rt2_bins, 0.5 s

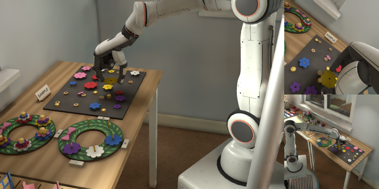R 608 111 94, 1 -1 -100, 84 54 0, 32, tips 21 28 177, 21 101 178, 9 62 99, -14 58 88, -31 56 79. Base. Camera -297 754 683, 64 -57 -52, -67 -74 -2

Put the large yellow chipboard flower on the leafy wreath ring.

0 77 171 130 127 127 197 223 128 128 128 128 128 128 128 128 128 128 128 128 128 128 128 128 128 128
